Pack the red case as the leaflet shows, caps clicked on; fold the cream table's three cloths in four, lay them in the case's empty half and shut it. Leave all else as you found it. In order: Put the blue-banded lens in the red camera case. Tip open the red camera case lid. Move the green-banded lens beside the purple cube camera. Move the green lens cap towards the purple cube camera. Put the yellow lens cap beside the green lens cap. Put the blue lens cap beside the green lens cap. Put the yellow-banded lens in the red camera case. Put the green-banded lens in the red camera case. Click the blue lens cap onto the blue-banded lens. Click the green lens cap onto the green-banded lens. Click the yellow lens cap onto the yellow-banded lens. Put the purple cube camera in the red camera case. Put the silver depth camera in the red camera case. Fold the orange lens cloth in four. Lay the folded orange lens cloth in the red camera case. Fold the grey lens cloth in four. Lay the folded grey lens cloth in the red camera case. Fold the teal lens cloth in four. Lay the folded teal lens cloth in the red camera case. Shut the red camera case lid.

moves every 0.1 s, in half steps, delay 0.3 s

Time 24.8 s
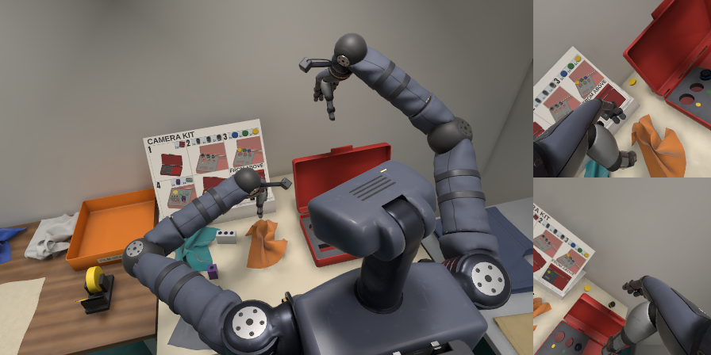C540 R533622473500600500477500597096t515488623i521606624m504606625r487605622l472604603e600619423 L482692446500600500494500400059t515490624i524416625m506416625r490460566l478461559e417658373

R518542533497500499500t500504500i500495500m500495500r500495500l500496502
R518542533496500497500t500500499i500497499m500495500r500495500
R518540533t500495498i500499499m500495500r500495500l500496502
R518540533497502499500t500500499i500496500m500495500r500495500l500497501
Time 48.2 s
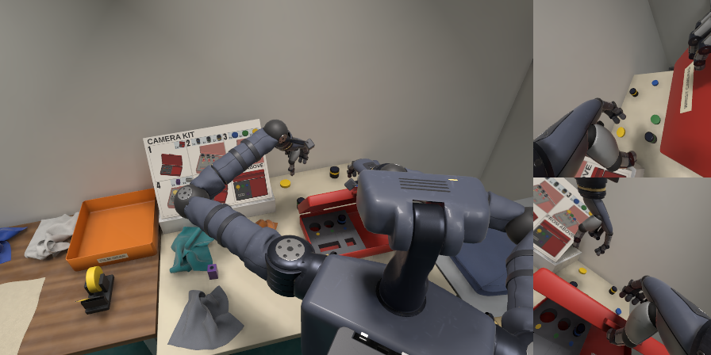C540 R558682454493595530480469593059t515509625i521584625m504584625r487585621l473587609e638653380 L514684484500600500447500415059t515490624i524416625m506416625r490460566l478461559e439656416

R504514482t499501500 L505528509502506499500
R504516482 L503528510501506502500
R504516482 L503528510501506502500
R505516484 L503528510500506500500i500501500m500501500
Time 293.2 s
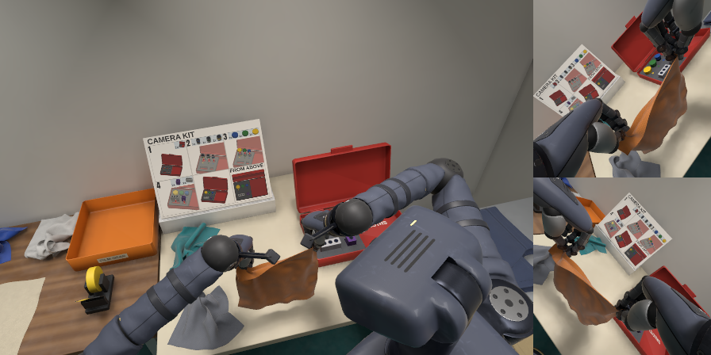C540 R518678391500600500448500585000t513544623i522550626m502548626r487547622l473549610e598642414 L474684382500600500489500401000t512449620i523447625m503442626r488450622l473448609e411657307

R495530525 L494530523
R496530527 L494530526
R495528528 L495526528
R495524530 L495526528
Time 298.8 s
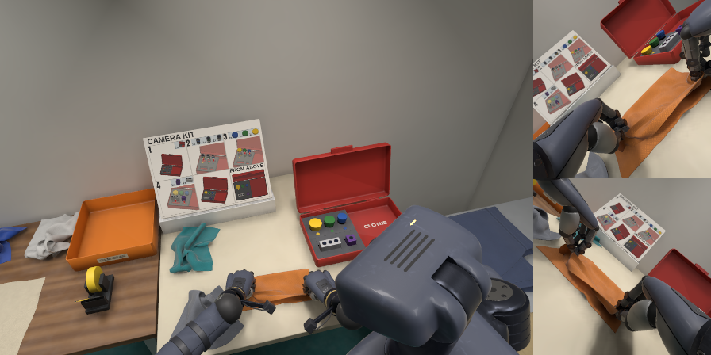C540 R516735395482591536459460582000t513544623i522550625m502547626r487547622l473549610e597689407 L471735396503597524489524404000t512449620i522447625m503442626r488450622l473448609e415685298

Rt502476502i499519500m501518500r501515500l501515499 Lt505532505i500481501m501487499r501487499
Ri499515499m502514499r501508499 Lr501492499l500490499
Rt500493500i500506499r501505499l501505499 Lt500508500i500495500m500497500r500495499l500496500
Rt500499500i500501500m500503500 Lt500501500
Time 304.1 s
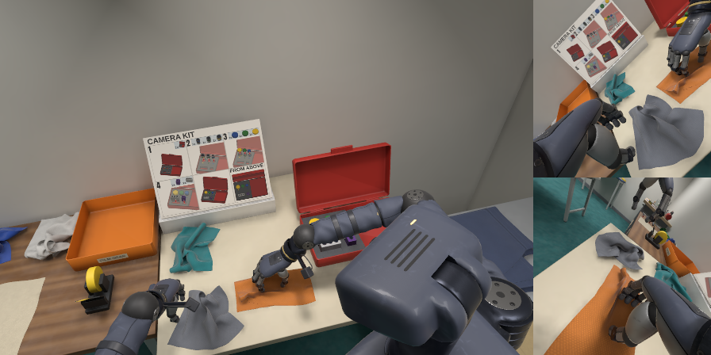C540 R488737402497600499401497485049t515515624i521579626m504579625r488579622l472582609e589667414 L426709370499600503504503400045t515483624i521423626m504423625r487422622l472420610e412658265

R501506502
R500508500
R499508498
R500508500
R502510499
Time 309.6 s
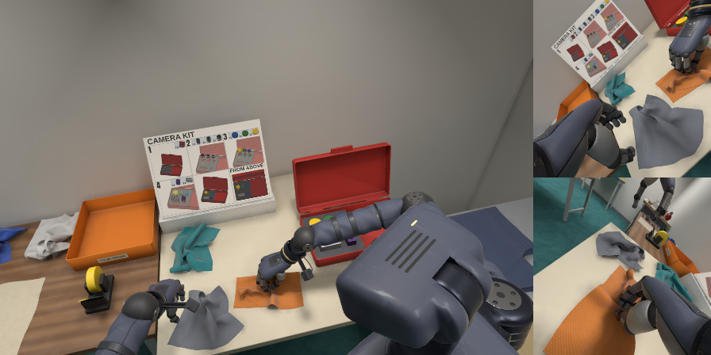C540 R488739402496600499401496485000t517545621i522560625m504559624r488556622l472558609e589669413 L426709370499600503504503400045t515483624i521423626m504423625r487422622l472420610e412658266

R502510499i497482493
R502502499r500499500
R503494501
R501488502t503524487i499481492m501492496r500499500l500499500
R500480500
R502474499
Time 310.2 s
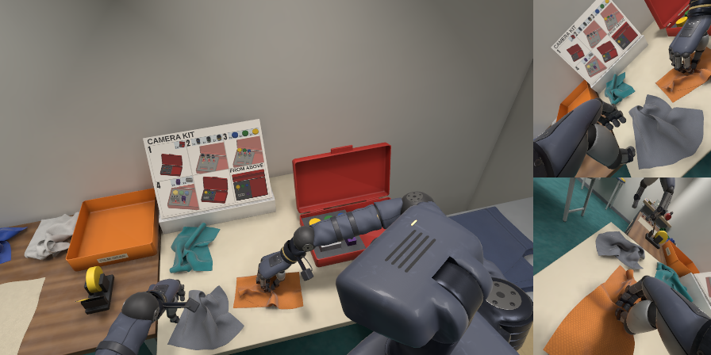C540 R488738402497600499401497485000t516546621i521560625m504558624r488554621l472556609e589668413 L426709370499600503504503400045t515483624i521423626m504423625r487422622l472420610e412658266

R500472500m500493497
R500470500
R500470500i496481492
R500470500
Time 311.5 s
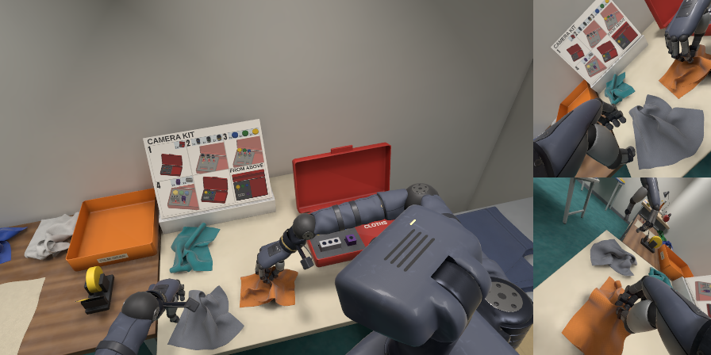C540 R488726402497600499401497485000t516548620i523559626m504556624r488553622l472555609e590662414 L426709370499600503504503400045t515483624i521423626m504423625r487422622l472420610e412658266

R503466501
R503450501501500497500e504464503
R504442500t503523488m501493497l500499500
R506438499
R510438502501500497500
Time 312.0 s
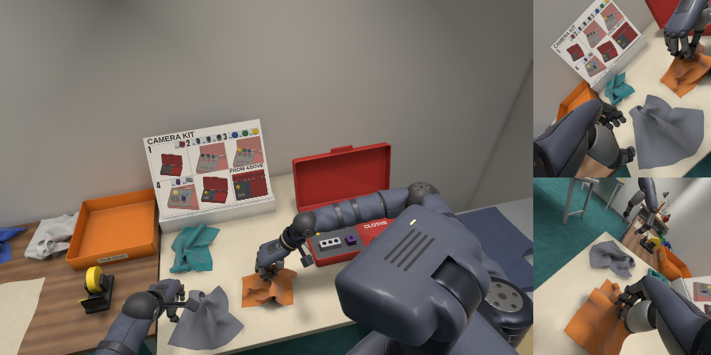C540 R488723402497600499401497485000t516548620i523559626m503556624r488553621l472555609e591661414 L426709370499600503504503400045t515483624i521423626m504423625r487422622l472420610e412658266

R518444504501502497500i496479491r500499500
R528450505501506497500t503523487m501492496l501499500
R537460510499514498500e535466497
R544470510499522498500t504523487
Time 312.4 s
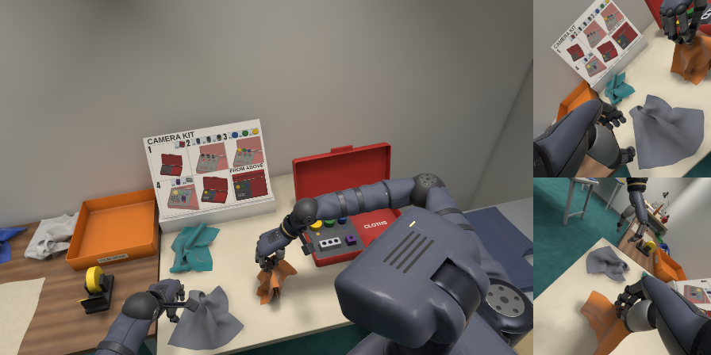C540 R490708402499600500401499485000t517548621i523560626m504556624r488553621l472554609e593652415 L426709370499600503504503400045t515483624i521423626m504423625r487422622l472420610e412659266

R551480511498526496500
R557486513500526496500
R558488514501526497500
R560490515501526497500
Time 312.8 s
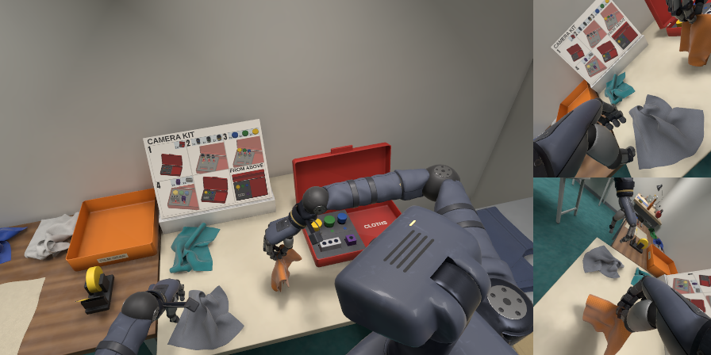C540 R498700404501600500400501497000t516548621i516561626m504556624r488552621l473554609e603645414 L426709370499600503504503400045t515483624i521423626m504423625r487422622l472420610e412658266

R560490515498524496500
R559490513498524496500
R559492513501526497500e554488482
R560494515501526497500e555488480
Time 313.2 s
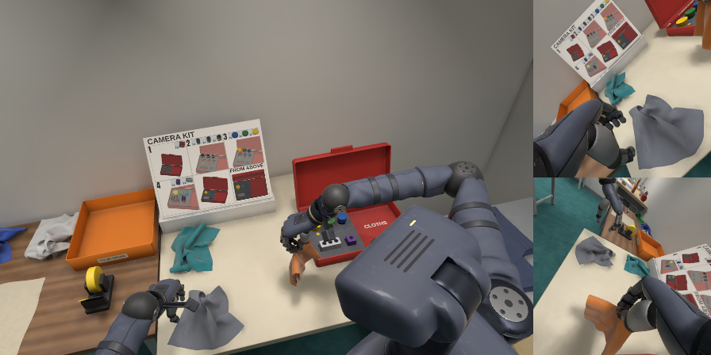C540 R511698407503600500401503517000t516548621i516561626m504556624r488552621l473554609e615643411 L426709370500600503504503400045t515483624i521423626m504423625r487422622l472420610e412658266

R559494513498524496500
R561496513498524496500
R560498515499526498500
R560502515499526498500
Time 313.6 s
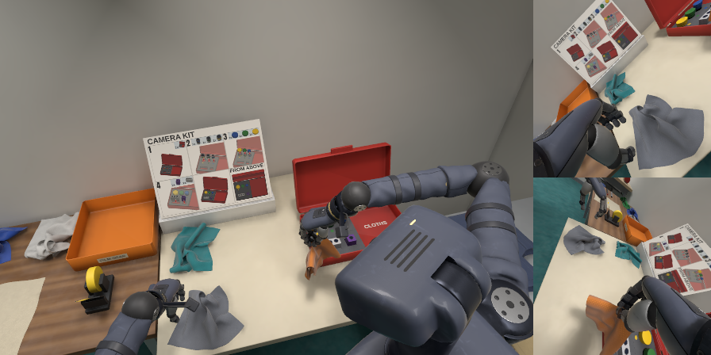C540 R523697410504600499406504533000t516548621i516562626m504556624r488552621l473554609e624642408 L426709370499600503504503400045t515483624i521423626m504423625r487422622l472420610e412658266

R559502513499526498500
R559504513499526498500
R558504514499526498500
R558504514499524498500e545506469
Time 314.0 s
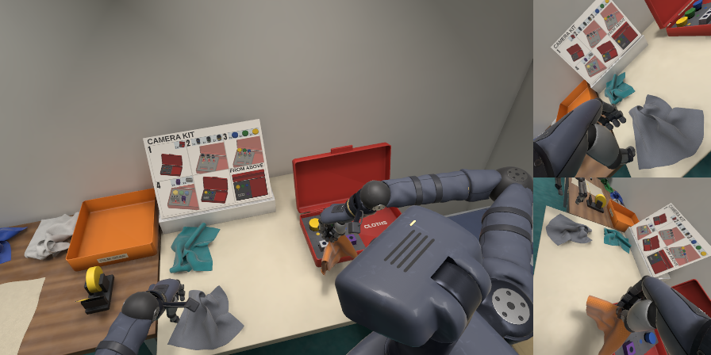C540 R537696413505600496415506552000t516548621i517562626m504556624r488552621l473554609e638643401 L426709370499600503504503400045t515483624i521423626m504423625r487422622l472420610e412658266

R559504513499524498500e541502467
R559506513499526498500
R560504515499526498500
R560504515499526498500
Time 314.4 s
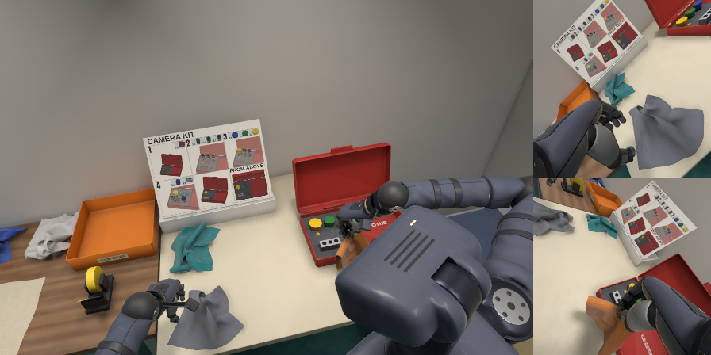C540 R550697416504600495426507567000t516548621i517562626m504556625r488552621l473554609e648645395 L426709370499600503504503400045t515483624i521423626m504423625r487422622l472420610e412658266

R559504513499526498500
R559506513499526498500
R559506513499526498500
R558504514499526498500
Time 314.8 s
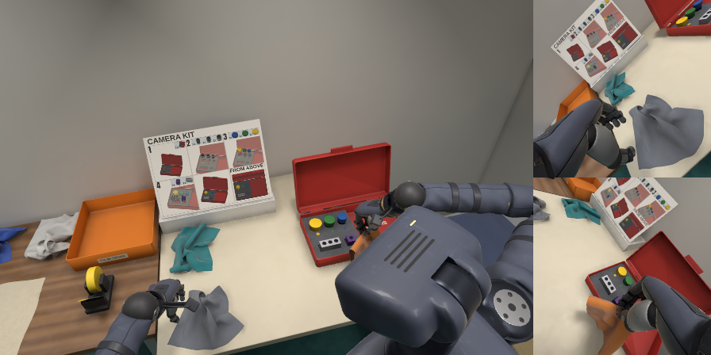C540 R563698419504600493441508580000t516548621i517562626m504556625r488552621l473554609e656648387 L426709370499600503504503400045t515483624i521423626m504423625r487422622l472420610e412658266

R558504514499524498500
R560504515499526498500
R560504515499526498500
R558504514499524498500
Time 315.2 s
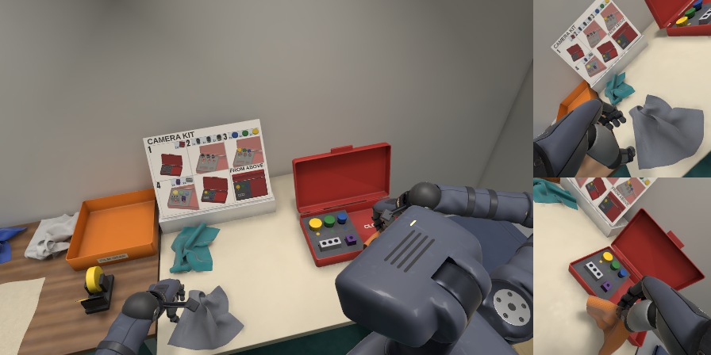C540 R576699422503600492458509590000t516548621i517562626m504556625r488552621l473554609e663652379 L426709370499600503504503400045t515483624i521423626m504423625r487422622l472420610e412658266

R544504510499520498500
R529502507499512498500
R514500504499506498500
R504500500
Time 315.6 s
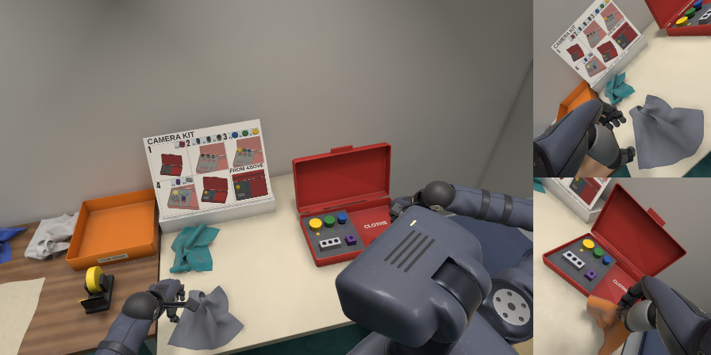C540 R588700425502600491475510596000t516548621i517562626m504556625r488552621l473554609e667654372 L426709370499600503504503400045t515483624i521423626m504423625r487422622l472420610e412658266

hold
hold
hold
hold
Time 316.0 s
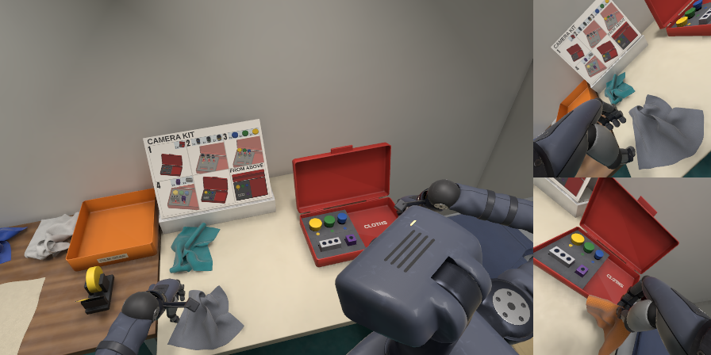C540 R591700426503599490479510597000t516548621i517562626m504556625r488552621l473554609e668654371 L426709370499600503504503400045t515483624i521423626m504423625r487422622l472420610e412658266

hold
hold
hold
R499506494496500500500
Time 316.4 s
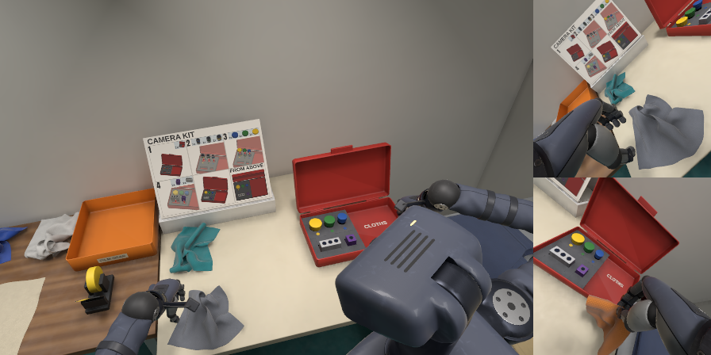C540 R591700426503599490479510597000t516548621i517562626m504556625r488552621l473554609e668654371 L426709370499600503504503400045t515483624i521423626m504423625r487422622l472420610e412658266

R501512488493500499500
R504518482487500498500
R504522478485500497500
R501528481487500498500
R502532487489500497500
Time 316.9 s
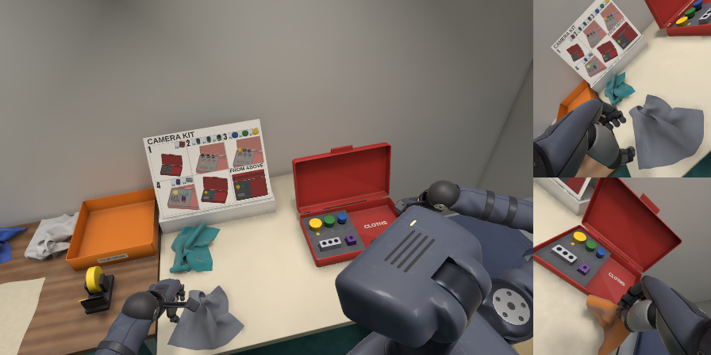C540 R591702425503599487479513597000t516548621i517562626m504556625r488552621l473554609e668655371 L426709370499600503504503400045t515483624i521423626m504423625r487422622l472420610e412658266

R501534493492500498500
R500534500495500498500
R499534507495500498500
R496532514493500499500
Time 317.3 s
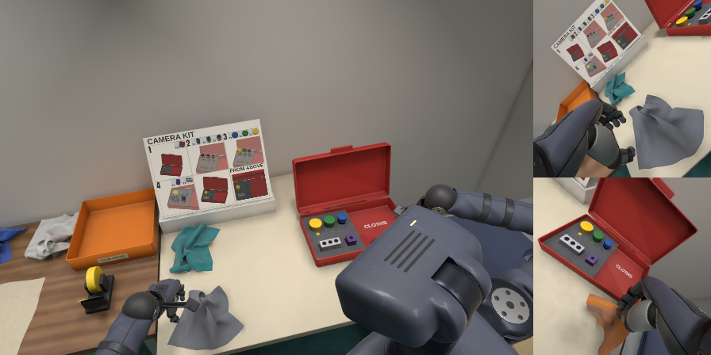C540 R592708420505597477479524595000t516548621i517562626m504556625r488552621l473554609e667655372 L426709370499600503504503400045t515483624i521423626m504423625r487422622l472420610e412658266

R495526521
R495520528496500500500
R494516531495500498500e480492527
R493514533e478490527
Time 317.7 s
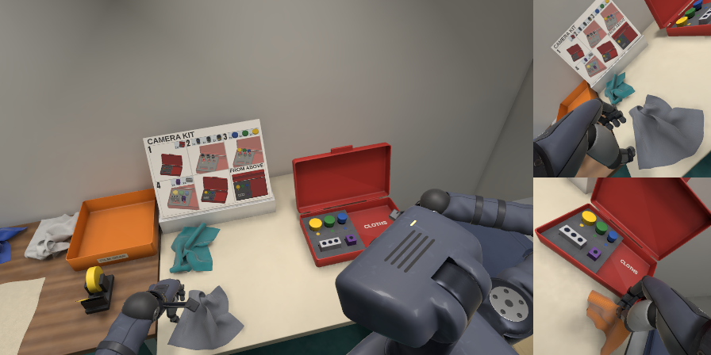C540 R591716422506596472479528594000t516548621i517562626m504556625r488552621l473554609e665655376 L426709370499600503504503400045t515483624i521423626m504423625r487422622l472420610e412658266

R492512536497502499500e480490527 L500500500
R493512533497502499500
R493510533497500499500
R493510533497500499500
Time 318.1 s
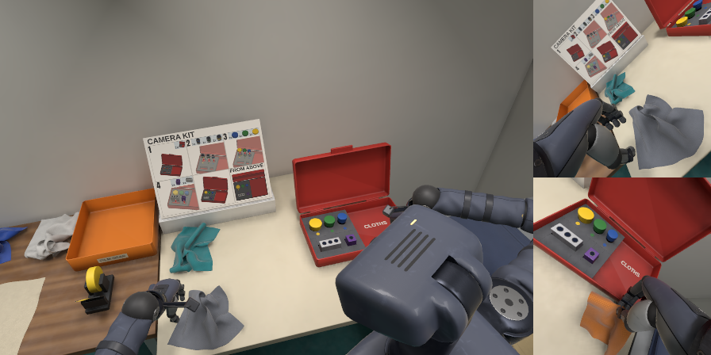C540 R590719429507595469480531593000t516548621i517562626m504556625r488552621l473554609e661653382 L426709370499600503504503400045t515483624i521423626m504423625r487422622l472420610e412658266

R493508533497500499500
R493508533
R491506534
R493506533
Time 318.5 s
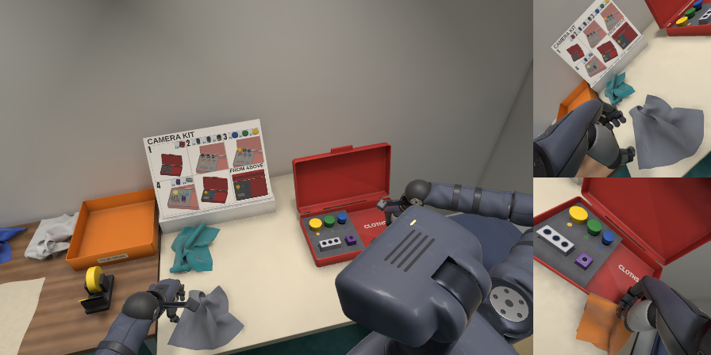C540 R588721435507594467480534592000t516548621i517562626m504556625r488552621l473554609e658653386 L426709370499600503504503400045t515483624i521423626m504423625r487422622l472420610e412658266

R493506533
R491506534
R492506536
R493506533
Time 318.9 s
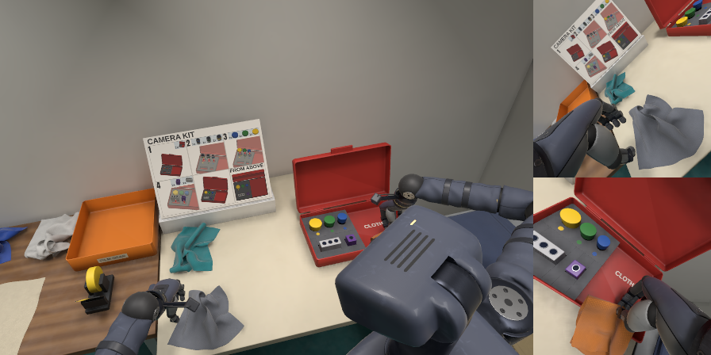C540 R587723443507594466480535592000t516548621i517562626m504556625r488552621l473554609e652652392 L426709370499600503504503400045t515483624i521423626m504423625r487422622l472420610e412658266

R493508533503500501500
R493508533505500502500
R495510532507500501500e483498514
R494512531510500502500e484498513
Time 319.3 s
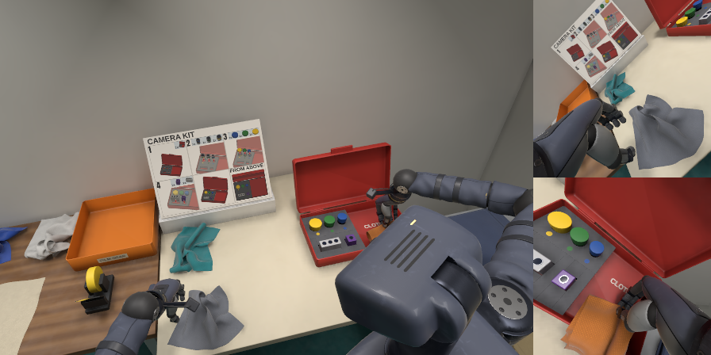C540 R585724451507594466480534592000t516548621i517562626m504556625r488552621l473554609e648653396 L426709370499600503504503400045t515483624i521423626m504423625r487422622l472420610e412658266

R494512531511500503500
R493512529511500503500
R494514531513500502500
R493516529513500502500
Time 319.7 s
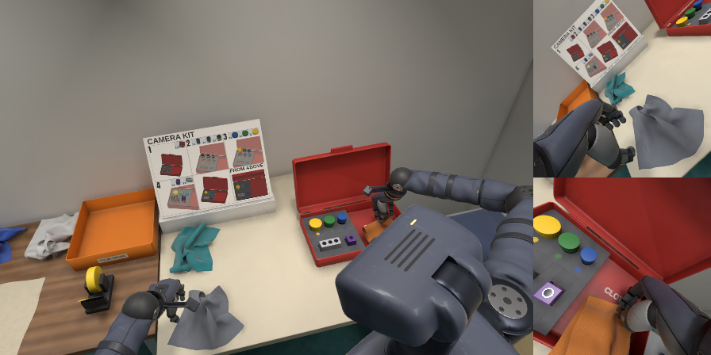C540 R583727458506596472480529594000t516548621i517562626m504556625r488552621l473554609e645653398 L426709370499600503504503400045t515483624i521423626m504423625r487422622l472420610e412658266

R495520525515500503500
R496520522515500503500
R497518515513500502500
R497512511510500502500
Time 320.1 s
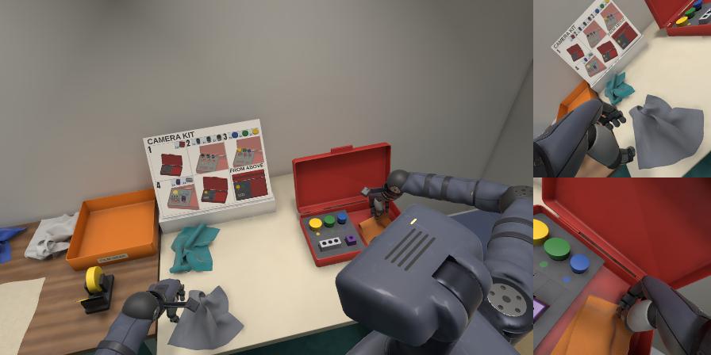C540 R582730465504598480479520596000t516548621i517562626m504556625r488552621l473554609e643655399 L426709370499600503504503400045t515483624i521423626m504423625r487422622l472420610e412658266

R498506505
hold
hold
Ri503477491
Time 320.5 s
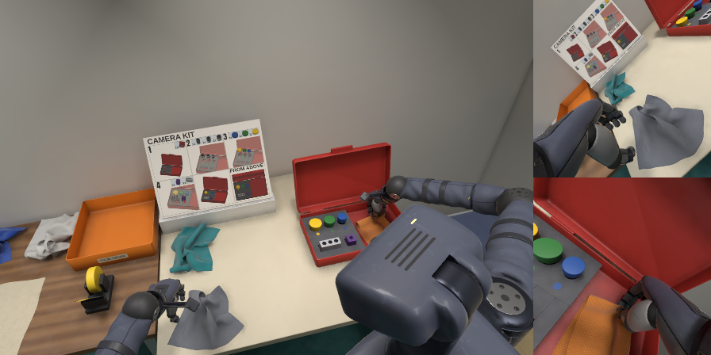C540 R581734468503599488479512597000t516548621i517562626m504556625r488552621l473554609e643656400 L426709370499600503504503400045t515483624i521423626m504423625r487422622l472420610e412658266

Rt502513493i503482494m500496498r500504500l499504500
Rt500495501i503494498m500504500r500508500l499509500
Rt498481503i502504499m500510500r500512500l500510500
Rt498479503i501506499m500510500r500511500l500508500
Rt499482503m500507501r500508500l500508500
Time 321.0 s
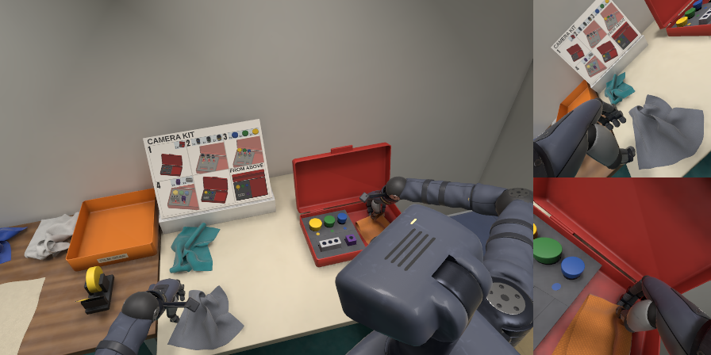C540 R581734468503599489479512597000t517548621i520561626m504556625r488554621l472555609e643656400 L426709370499600503504503400045t515483624i521423626m504423625r487422622l472420610e412658266

Rt500493501
hold
Rt500501500
Ri500499500
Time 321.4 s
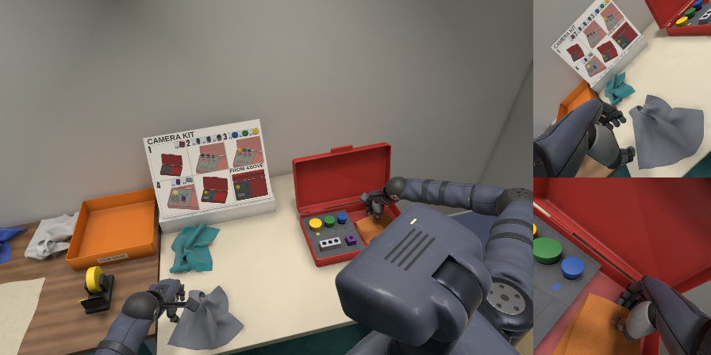C540 R581734468503599489479512597025t515527624i521566625m504566625r488566621l472567609e643656400 L426709370499600503504503400045t515483624i521423626m504423625r487422622l472420610e412658266

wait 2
R502486499i500501500
R501470497t500498500i500502500m500501500r500502500l500502500
R501456493
R500448487t500496500i500504500m500504500r500504500l500504500
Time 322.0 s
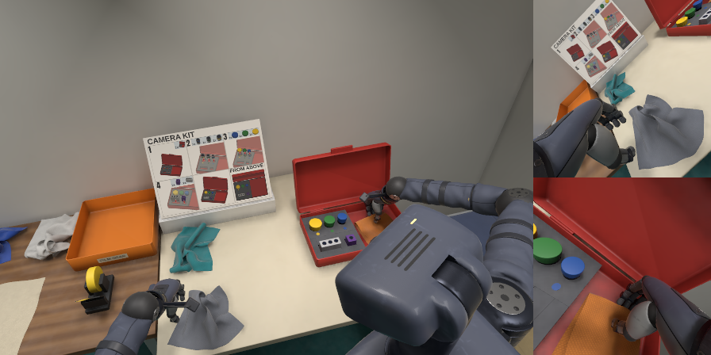C540 R581733468503599489479512597024t515527625i521566625m504567625r488567621l472569609e643656399 L426709370499600503504503400045t515483624i521423626m504423625r487422622l472420610e412658266

R501448477503500501500i500503500m500503500
R501454468506500503500t500497500i500503500m500503500r500503500l501503500
R499458460508500502500t500497500i500503500m500503500r500503500l501503500e531484472
R498460458510500502500t500497500i500503500m500503500r500503500l500503500
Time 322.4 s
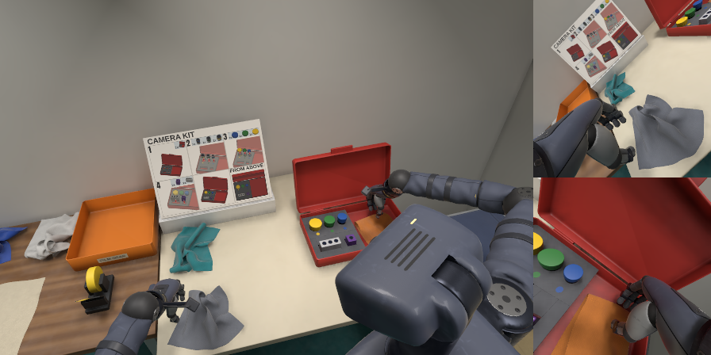C540 R581724466503599489479511597030t515524625i521569625m504569626r488570621l472572609e645654398 L426709370499600503504503400045t515483624i521423626m504423625r487422622l472420610e412658266

R498460458510500502500t500497500i500503500m500504500r500503500l500503500
R499464460507500501500t500497500i500503500r500503500l500503500
R499472469505500502500m500502500
R500482479503500501500
